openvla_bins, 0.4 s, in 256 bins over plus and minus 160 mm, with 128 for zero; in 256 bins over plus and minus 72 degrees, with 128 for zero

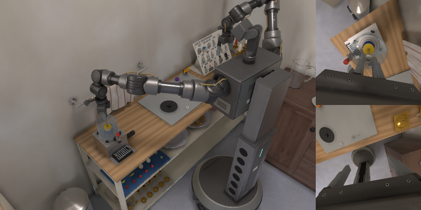R 456 -371 1777, 4 75 66, 79 -43 44, 110. L -319 70 1574, 4 75 66, -4 -66 75, 20. Base. Camera 2094, -4 -75 -66

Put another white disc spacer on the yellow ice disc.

128 128 128 128 128 128 255 129 146 144 128 128 128 36 128 128 128
